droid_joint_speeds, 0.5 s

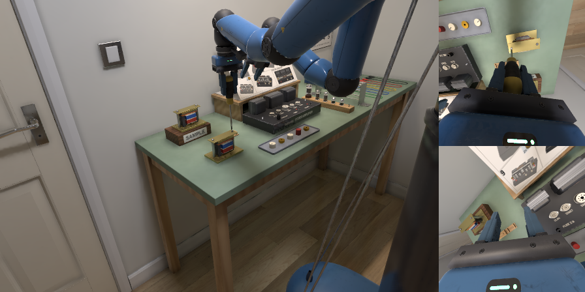R joints 35 1 123 0 -89 -149, 449 -476 236, 45 -32 -83, -84 -45 -28, 50. L joints -50 49 54 0 -103 -4, 478 -252 240, 0 0 -100, 81 59 0, 30. Torso joints 797. Base. Camera 211 691 538, 28 -84 -47, -96 -28 -7

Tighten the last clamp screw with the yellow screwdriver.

[0.00, 0.00, 0.00, 0.00, 0.00, 0.00, 0.47, 0.00, -0.02, 0.04, 0.00, -0.02, 2.07, 1.00, 0.000, 0.000, 0.000, 0.000]
